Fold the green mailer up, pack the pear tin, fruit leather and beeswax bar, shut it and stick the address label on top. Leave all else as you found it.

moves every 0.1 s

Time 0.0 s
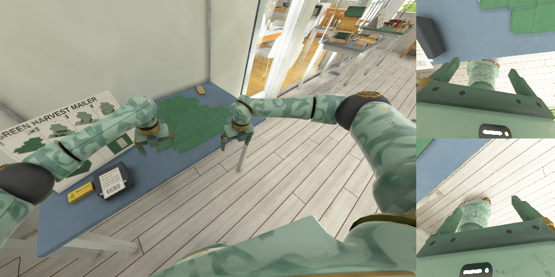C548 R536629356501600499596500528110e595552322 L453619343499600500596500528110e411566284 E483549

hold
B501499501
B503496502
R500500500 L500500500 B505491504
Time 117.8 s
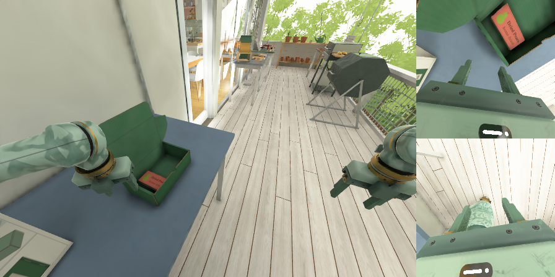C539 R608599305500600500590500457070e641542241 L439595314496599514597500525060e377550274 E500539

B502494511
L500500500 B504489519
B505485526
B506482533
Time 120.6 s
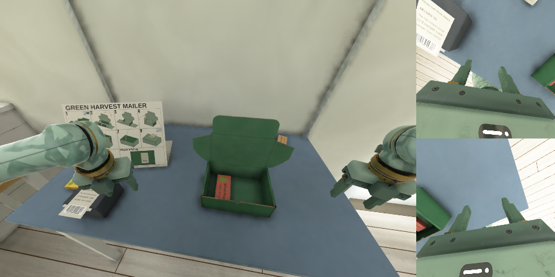C539 R608599305500600500590500457070e641542241 L439595314496599514597500525060e377550274 E500539

B511473549
B509476543
B507480536
B506484529
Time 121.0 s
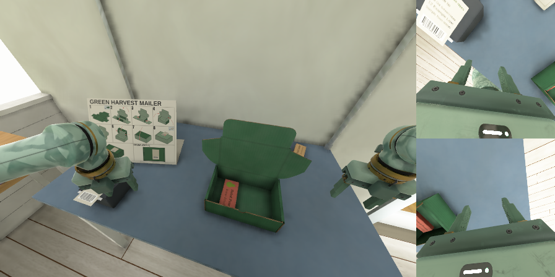C539 R608599305500600500590500457070e641542241 L439595314496599513597500525060e377550273 E500539

B504488522
B503492515
B502496507
hold
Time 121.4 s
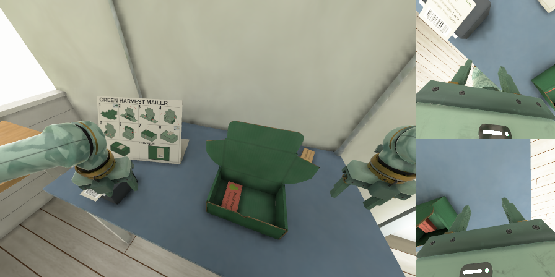C539 R608599305500600500590500457070e641542241 L439595314496599514597500525060e377550274 E500539

hold
hold
R508502522504503497500
R516504545508506495500
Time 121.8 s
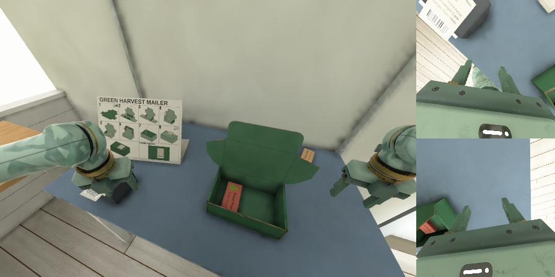C539 R609599306500600500590500457070e641543243 L439595314496599514597500525060e377550274 E500539

R519505557510508494500
R519504557511508494503
R519504556511508493500
R519504555511508493500
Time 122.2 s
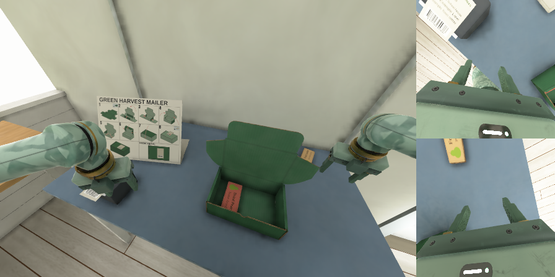C539 R618602332511598514584498446073e637549256 L439595314496599514597500525060e377550274 E500539

R519504556511507493500
R519505556511507493500
R517508552510506494500
R514512548508505495503
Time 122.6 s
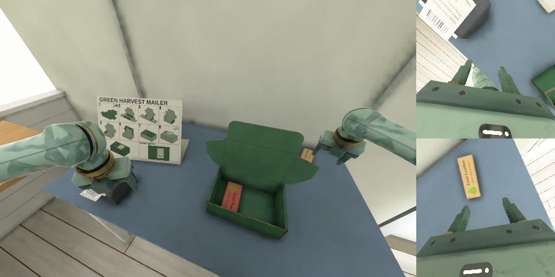C539 R626605354522594525578499438073e630554270 L439595314496599514597500525060e377550274 E500539

R511516542506503497500
R508520538e476508528
R507522535
R505521532502500499500
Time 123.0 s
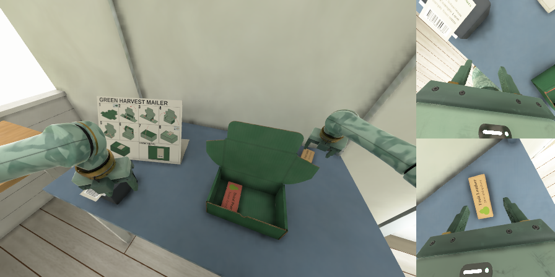C539 R630614371524593529576500435076e619558283 L439596314496599514597500525060e377550274 E500539

R503514520
hold
R501499500501500499500
R500499499
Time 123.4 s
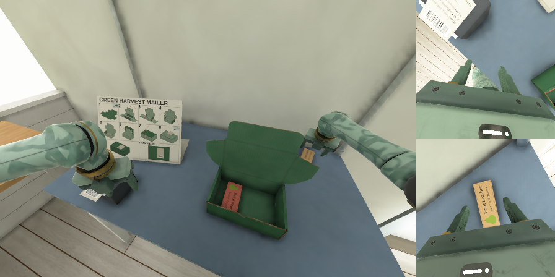C539 R631617376525592530576500435076e614560288 L439596314496599514597500525060e377550274 E500539

R499502500
R499512500500499500500
R499523499
R500527499500499500500
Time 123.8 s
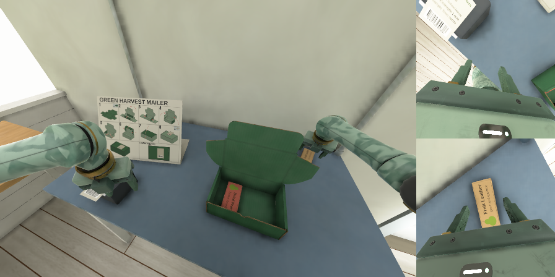C539 R631621376525592530577500436076e613562288 L439596314496599514597500525060e377550274 E500539

R500524499
R499513499
R500504499
hold
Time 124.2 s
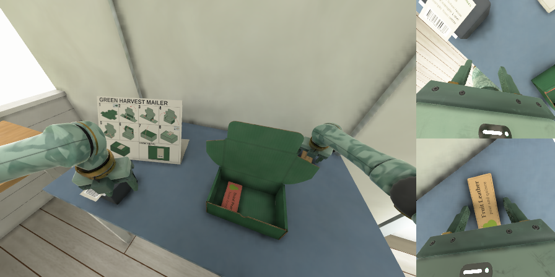C539 R631629375525592530577500436076e611565288 L439596314496599513597500525060e377550274 E500539

hold
R500499500500500500462
hold
hold
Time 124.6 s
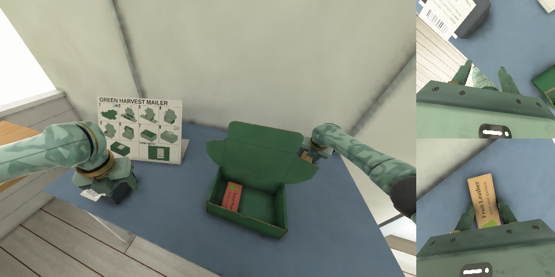C539 R631629375525592530577500436049e611565288 L439596314496599513597500525060e377550274 E500539

hold
R499499499500500500490
R499499499500500500490
hold
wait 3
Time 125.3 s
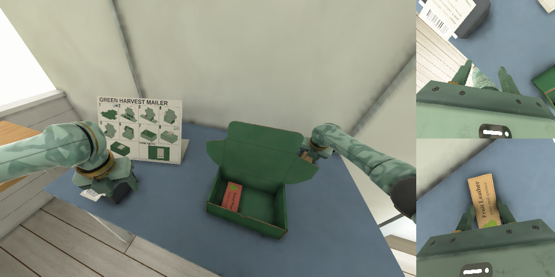C539 R630629375525592530577500436049e611565288 L439596314496599513597500525060e377550274 E500539

R499483495
R497466489
R494459477500499501500
R491462466499497501500
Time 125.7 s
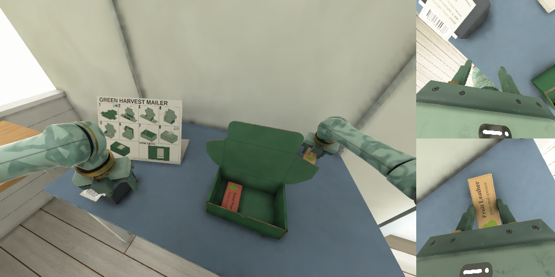C539 R629618371525592530577500437049e619561282 L439596314497599513597500525060e377550274 E500539

R489467457497496501500e534481464
R488471451497496502500
R486476448496496503500
R485479446496495502500
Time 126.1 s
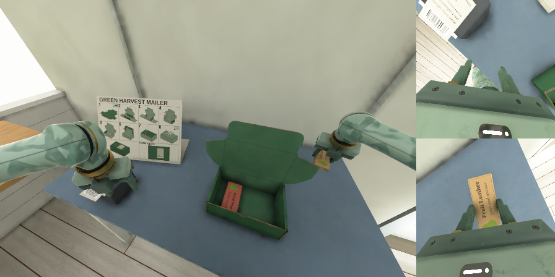C539 R624606352521593530581500441049e632554266 L439596314497599513597500525060e377550274 E500539

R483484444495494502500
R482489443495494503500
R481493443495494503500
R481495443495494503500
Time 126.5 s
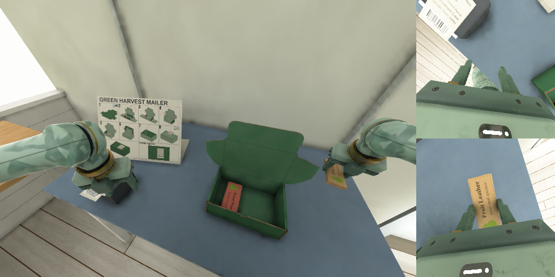C539 R616600329516595526586500448049e639547250 L439596314497599513597500525060e377550274 E500539

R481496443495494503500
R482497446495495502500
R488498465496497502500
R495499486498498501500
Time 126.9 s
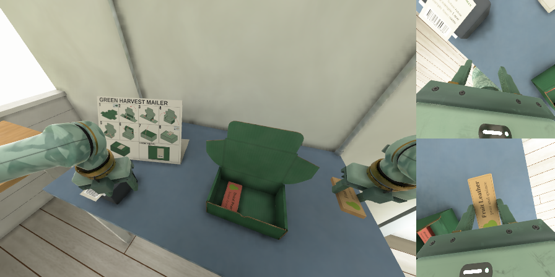C539 R609599309512597522589500454049e642540237 L439595314497599514597500525060e377550274 E500539

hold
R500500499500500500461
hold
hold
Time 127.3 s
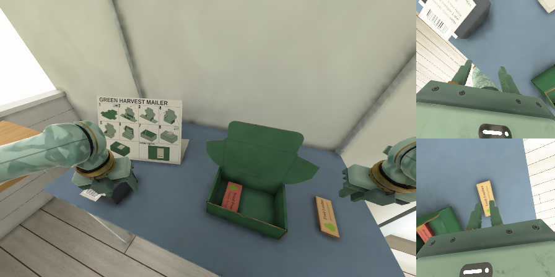C539 R609599308511597522589500455003e642540236 L439595314496599513597500525060e377550274 E500539

hold
R499518498497499501500
R498537496494497503540
R498546496492496504540
